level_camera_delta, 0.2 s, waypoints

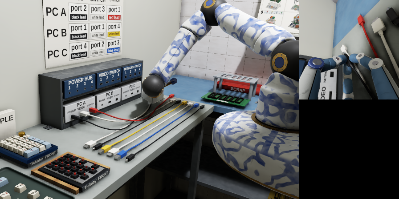R 35 352 1221, 3 39 92, -1 92 -39, 8, tips 0 -14 144, 11 3 146, -11 3 146. Base. Camera 383, 2 29 96, 100 -6 0

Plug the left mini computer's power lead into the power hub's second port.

R503477492500500500493t500505498i484495492m516494491 B500500500
